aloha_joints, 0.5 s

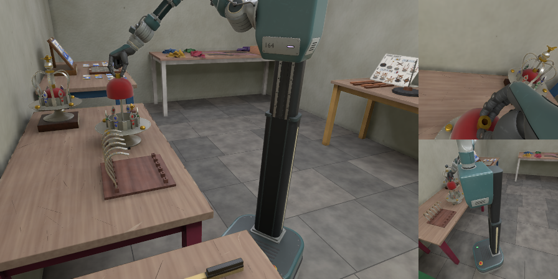R joints 34 125 -88 99 21 2 130, 259 -667 1064, 33 17 -93, 49 -87 2, 15, tips 15 28 124, 23 59 125, 6 58 125, -10 43 56, -22 42 51. Torso joints 818. Base. Camera 1093 364 1308, -77 -49 -40, -55 84 3
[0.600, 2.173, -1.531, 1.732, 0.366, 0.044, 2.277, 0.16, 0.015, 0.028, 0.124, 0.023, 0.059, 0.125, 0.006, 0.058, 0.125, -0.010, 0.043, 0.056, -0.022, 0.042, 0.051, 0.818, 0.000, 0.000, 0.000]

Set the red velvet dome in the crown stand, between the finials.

[0.865, 2.054, -1.753, 1.670, 0.328, -0.025, 2.190, 0.01, 0.017, 0.049, 0.118, 0.022, 0.048, 0.121, 0.006, 0.047, 0.120, -0.011, 0.043, 0.056, -0.021, 0.041, 0.052, 0.818, 0.000, 0.000, 0.000]
